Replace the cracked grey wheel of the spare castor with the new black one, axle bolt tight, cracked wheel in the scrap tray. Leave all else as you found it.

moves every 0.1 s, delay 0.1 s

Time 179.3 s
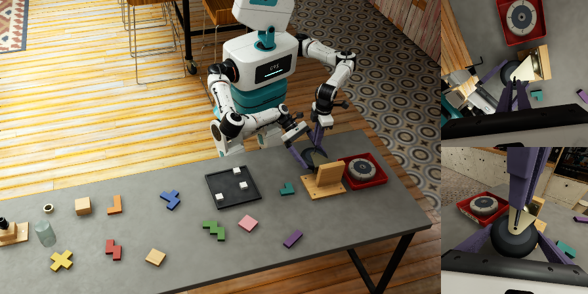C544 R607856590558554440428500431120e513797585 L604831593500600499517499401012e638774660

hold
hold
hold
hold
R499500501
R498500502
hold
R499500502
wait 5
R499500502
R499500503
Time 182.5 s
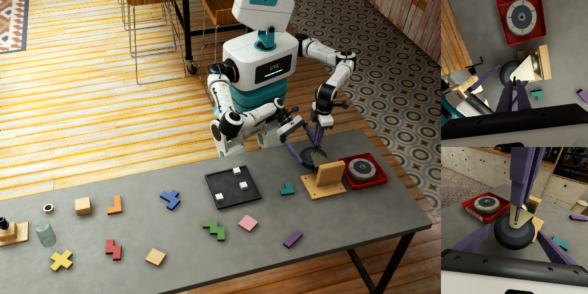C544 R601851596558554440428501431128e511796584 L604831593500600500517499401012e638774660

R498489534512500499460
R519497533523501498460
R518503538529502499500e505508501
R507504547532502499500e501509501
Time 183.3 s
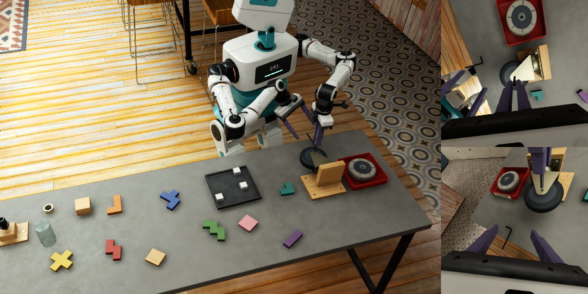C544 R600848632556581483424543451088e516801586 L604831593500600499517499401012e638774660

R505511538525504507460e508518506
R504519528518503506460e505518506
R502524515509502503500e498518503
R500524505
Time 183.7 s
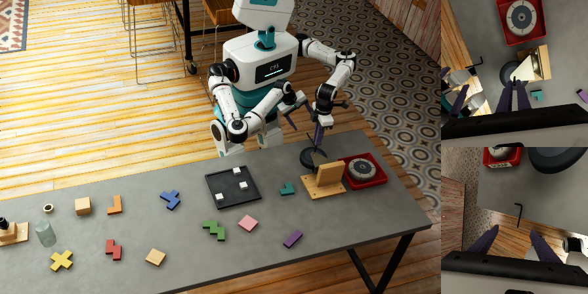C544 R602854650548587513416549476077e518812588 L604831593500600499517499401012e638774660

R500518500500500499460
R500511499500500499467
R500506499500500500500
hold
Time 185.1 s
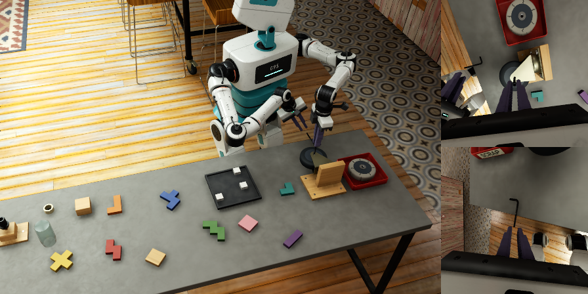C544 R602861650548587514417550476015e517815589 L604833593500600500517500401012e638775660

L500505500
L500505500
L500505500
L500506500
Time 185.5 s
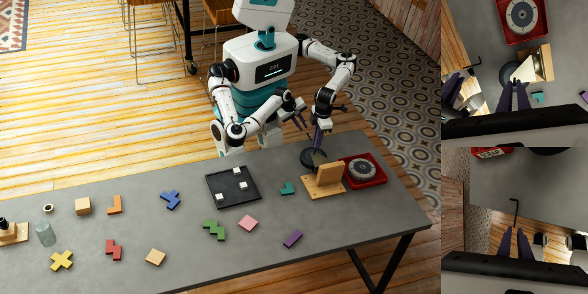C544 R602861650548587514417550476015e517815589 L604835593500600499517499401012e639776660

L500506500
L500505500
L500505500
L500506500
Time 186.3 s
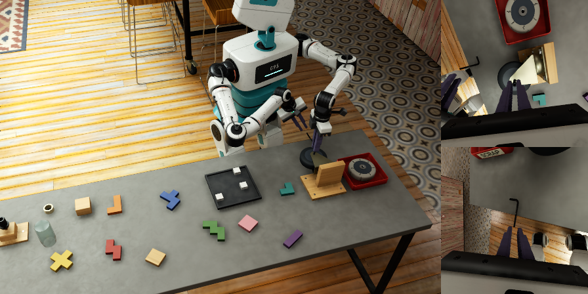C544 R602861650548587514417550476015e517815589 L604841593500600500517499401012e639778660

L500505500
L500505500
L500505500
L500506500
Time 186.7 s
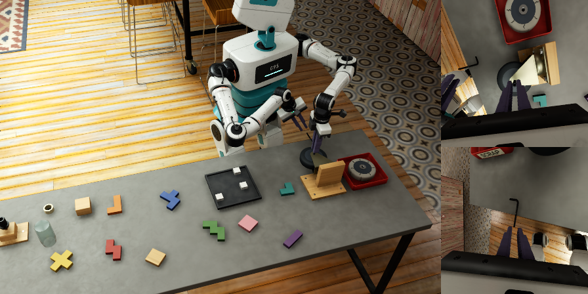C544 R602861650548587514417550476015e517815589 L604843593500600500517499401012e640780660

L500506500
L501505500
L501505500
L500505500
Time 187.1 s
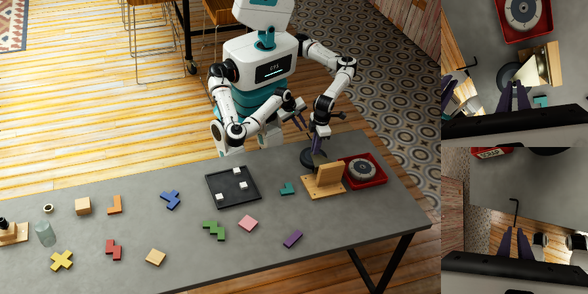C544 R602861650548587514417550476015e517815589 L604845593500600499517499401012e640780660

L500504500
hold
hold
L500500501501524500500
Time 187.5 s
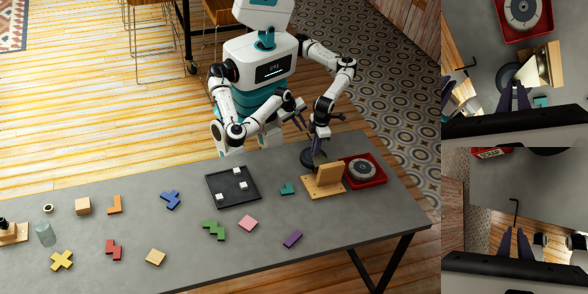C544 R602861650548587514417550476015e517815589 L604846593500600499517499401012e640781659

L500501501501547500500
L500501501500555500500
L500501501500556500500
L500501501501557500500
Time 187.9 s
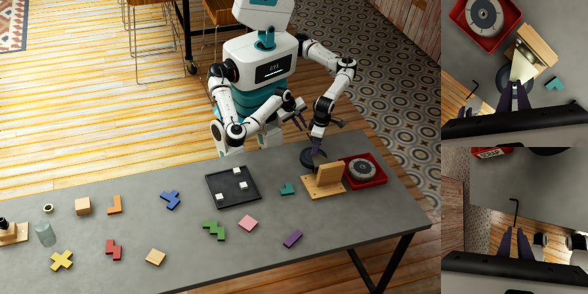C544 R602861650548587514417550476015e517815589 L604846593500600499443500418012e640782659

L500501501501556500500
L500501501500556500500
L500501501500556500500
L500501501500556500500
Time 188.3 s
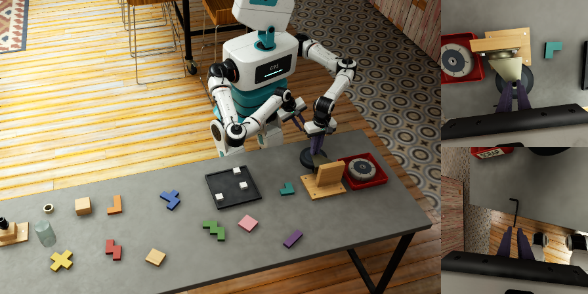C544 R602861650548587514417550476015e517815589 L604846593500600499402500479012e640783659

L500501501500556500500
L500501501500557500500
L500501501501557499500
L501501501501556499500
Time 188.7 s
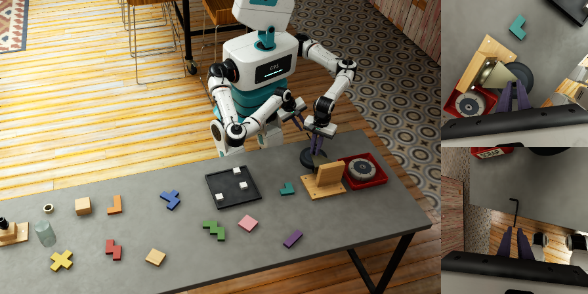C544 R602861650548587514417550476015e517815589 L604846593500600499420500561012e640784659

L501501501500556500500
L501501501500556500500
L501501501500556500500
L501501501500556499500
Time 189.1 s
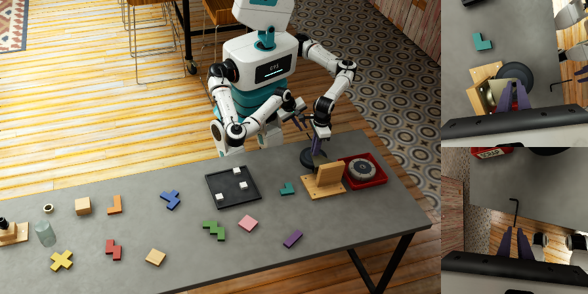C544 R602861650548587514417550476015e517815589 L604846593499600500504500600012e640785659

L501501501500556499500
L501501501500556499500
L501500500501556500500
L501500500501556500500
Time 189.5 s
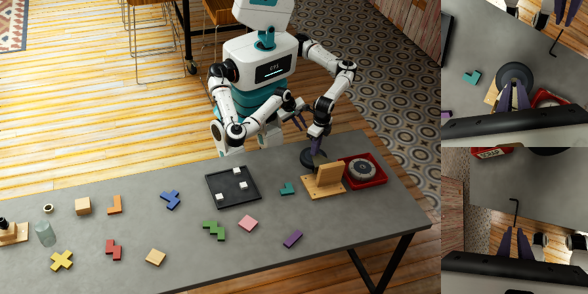C544 R602861650548587514417550476015e517815589 L604847593499600500578500562012e640786659

L501500500500556499500
L501500500499556499500
L500501500500552500510
L500501500500533500509
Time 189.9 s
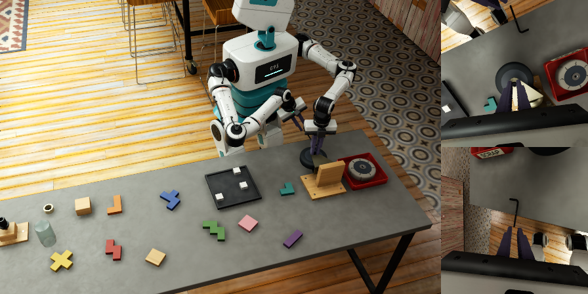C544 R602861651548587514417550476015e517815589 L604847593500600500599500484012e640786659

hold
hold
hold
L500500500
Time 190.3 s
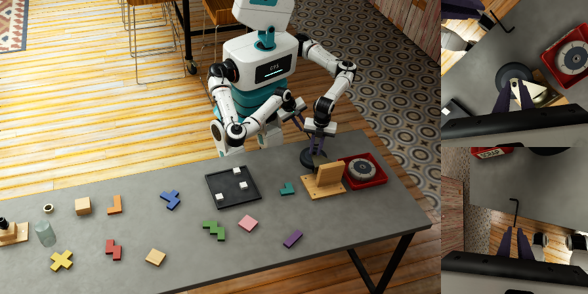C544 R602861650548587514417550476015e517815589 L604847593500600500597500474021e640786659

L500499500500496500500
L500499500500475500500
L500500500500453500500
L500500500500443500500
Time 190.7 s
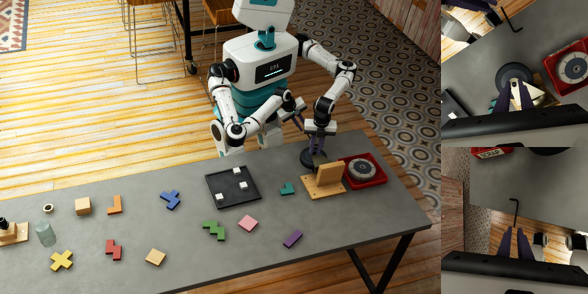C544 R602861650548587514417550476015e517815589 L604847593500600500599500511021e640786659

L500500500500441500500
L500500500500441500500
L500500500500442500500
L500500500500442500500
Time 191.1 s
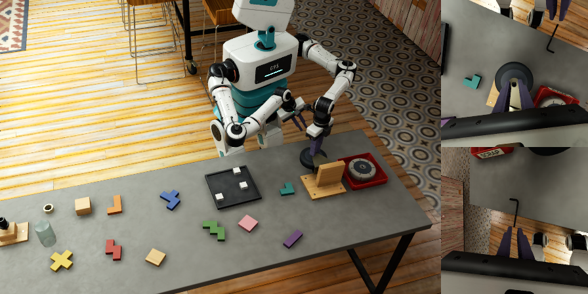C544 R602861650548587514417550476015e517815589 L604847593500600500563500578021e640786659

L500500500500441500500
L500500500500441501500
L500500500500441501500
L500500500500441500500
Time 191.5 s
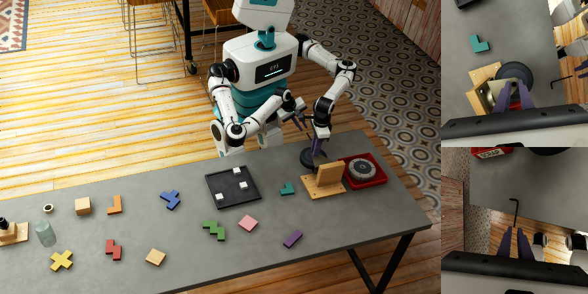C544 R602861650548587514417550476015e517815589 L604847593500600500478500598021e640785659

L500499499500442500500
L499500500500442500500
L500500500500441500500
L500500500500441500500
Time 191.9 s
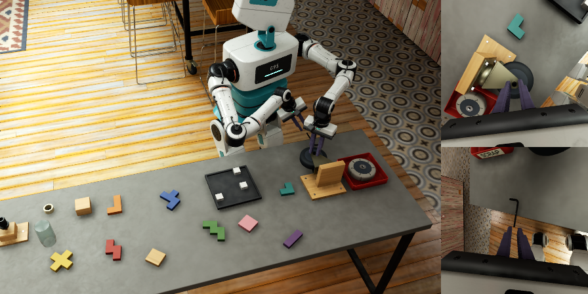C544 R602861650548587514417550476015e517815589 L604847593500600500410500544021e640785659

L501500500500441500500
L500500500500441500500
L500500500500441500500
L500500500500442500500
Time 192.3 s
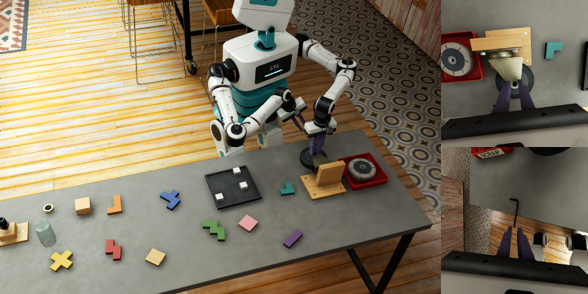C544 R602861650548587514417550476015e517815589 L604847593500600500410500457021e640784659

L500500500500442500500e499493500
L500500500501441500500
L500500500500445500500
L500500500500466500500
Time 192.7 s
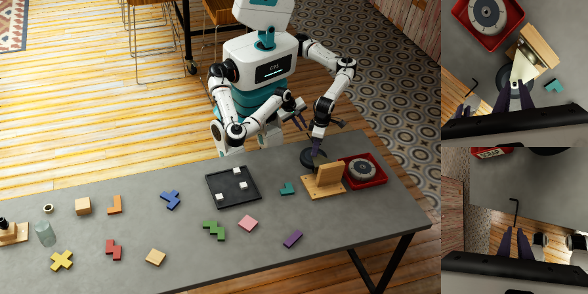C544 R602861651548587514417550476015e517815589 L604847593500600500476500403021e640782659

L500500500
hold
L500500500500500500500
hold
hold
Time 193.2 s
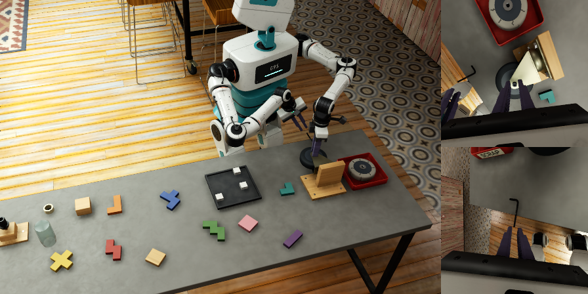C544 R602861650548587514417550476015e517815589 L604847593500600500496500400021e640781659

L500500500500500500488
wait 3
L500500501500500500495
hold
L500500501500504500500
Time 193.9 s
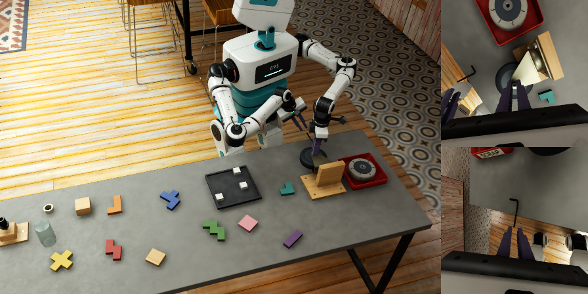C544 R602861650548587514417550476015e517815589 L604847593500600500496500400011e640781659

L500500501500525500504
L500500501500547500500
L500500501500557500500
L500500501500559500500
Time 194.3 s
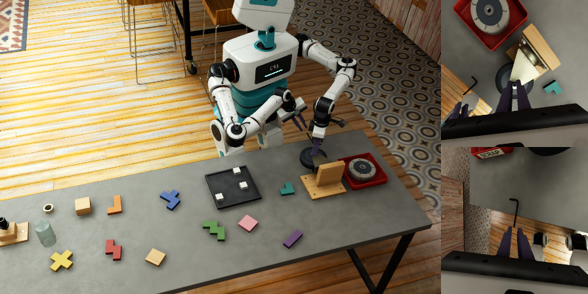C544 R602861650548587514417550476015e517815589 L604847593500600500451500413011e640782659

L500500501500560500500
L500500501500560500500
L500500501500559500500
L500500501500559500500
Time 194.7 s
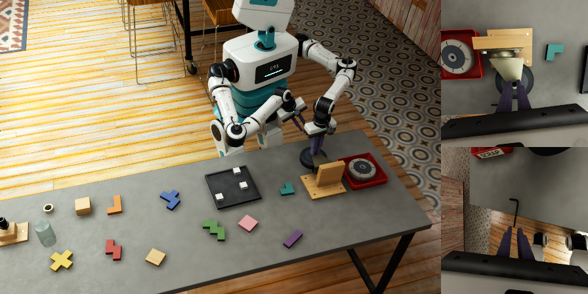C544 R602861650548587514417550476015e517815589 L604847593500600500401500484011e640783659

L500500501500560500500
L500500501500559500500
L501500501500558499500
L501500501500559499500
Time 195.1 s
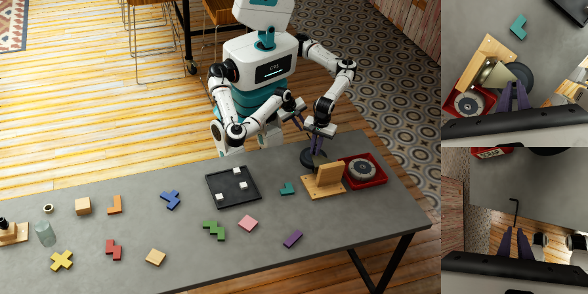C544 R602861650548587514417550476015e517815589 L604847593500600500426500568011e640784659

L501500501500559500500
L501500501500559500500
L501500501500559499500
L501500501500558499500
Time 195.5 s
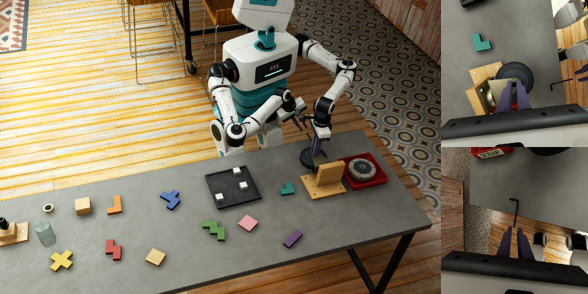C544 R602861650548587514417550476015e517815589 L604847593499600499508501600011e640785659

L501500501500558499500
L501500501501559499500
L501500500501559499500
L501500500500559500500
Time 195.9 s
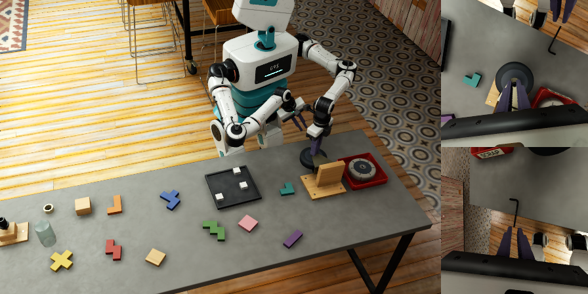C544 R602861650548587514417550476015e517815589 L604847593500600500582500557011e640786659

L501500500500559500500
L501500500500554499510
L500500500500533500500
L500500500500512500500
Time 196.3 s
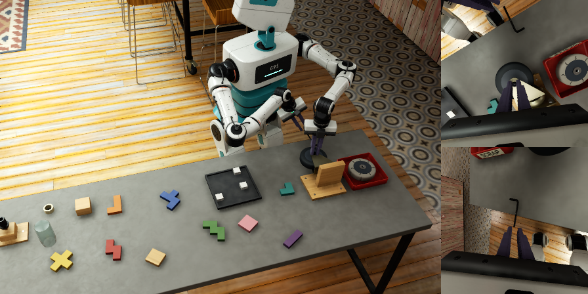C544 R602861650548587514417550476015e517815589 L604847593500600500598500478013e640786659

hold
L500500500500496499500
L500500500500475500500
L500500500500452500500
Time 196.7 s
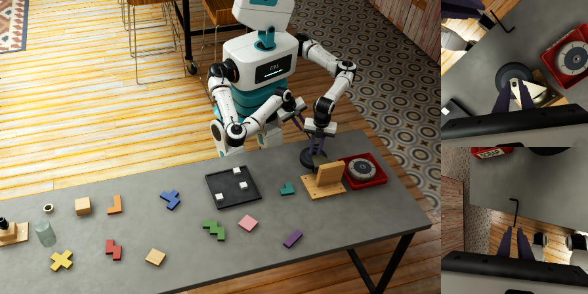C544 R602861650548587514417550476015e517815589 L604847593500600500597500476021e640786659

L500500500500443500500
L499500500500442500500
L500500500500441500500
L500500500500441500500
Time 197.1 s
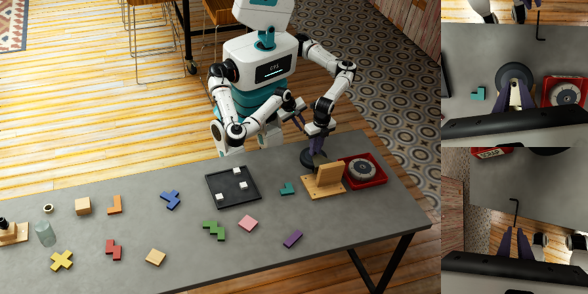C544 R602861650548587514417550476015e517815589 L604847593500600500579500562021e640785659

L500500500500441500500
L500500500500441500500
L500500500500441500500
L500500500499441500500
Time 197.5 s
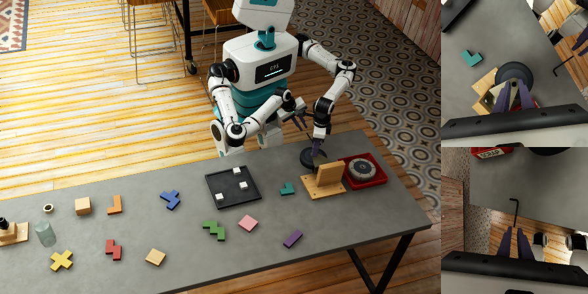C544 R602861650548587514417550476015e517815589 L604847593500600500511500599021e640785659

L500500500499442500500
L500500500500442500500
L500500500500441501500
L500500500500441500500
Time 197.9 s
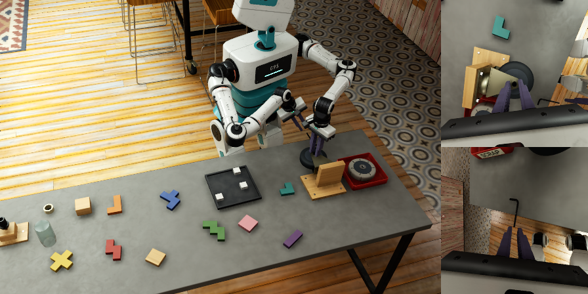C544 R602861651548587514417550476015e517815589 L604847593500600500430500571021e640785659

L500500500500441500500
L500500500500441500500
L500500500500442500500
L500500500500442500500
